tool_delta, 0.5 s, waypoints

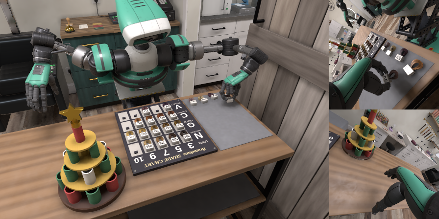R -436 479 708, 0 100 -1, -4 -1 -100, 96, tips 15 -12 123, 21 106 124, 4 106 125, -13 107 122, -28 104 102. L 310 591 896, 3 98 -18, 99 -1 12, 24, tips 15 -27 124, 23 -66 125, 6 -67 125, -10 -40 61, -21 -40 55. Base. Camera 1503, 0 60 80, 100 0 0

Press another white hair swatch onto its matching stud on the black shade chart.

R500500500 L486375486499500493485t501493499i499505499m500502499r500499496l500500498 B500500500
